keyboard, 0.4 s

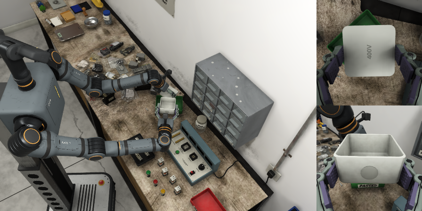R 42 1228 947, 11 2 99, 99 1 -11, 81. L 54 1349 1148, 39 88 27, 71 -11 -69, 84. Camera 1524, 0 79 61, 100 1 0

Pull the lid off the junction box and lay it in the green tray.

R> x15 L> a1 f68 w18 k1 q13 l1 x13
